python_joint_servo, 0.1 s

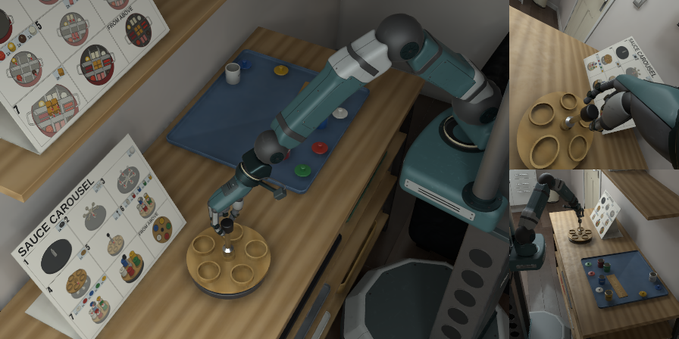R joints -56 39 97 7 0, 398 533 171, 0 0 -100, 55 83 0, 10, tips -3 28 124, 32 63 125, 7 44 70. Torso joints 666. Base. Camera -294 1330 1473, 42 -55 -73, -79 -61 0
arm.servo_j([-0.981, 0.686, 1.686, 0.126, -0.002])
arm.gripper.move(0.010)
arm.move_thumb(-0.003, 0.028, 0.124)
arm.move_index(0.032, 0.063, 0.125)
arm.move_middle(0.007, 0.044, 0.070)
torso.move(0.666)
base.move(0.000, 0.000, 0.000)

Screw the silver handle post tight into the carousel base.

arm.gripper.move(0.000)
arm.move_thumb(0.006, 0.041, 0.123)
arm.move_index(0.026, 0.051, 0.122)
arm.move_middle(0.007, 0.044, 0.069)
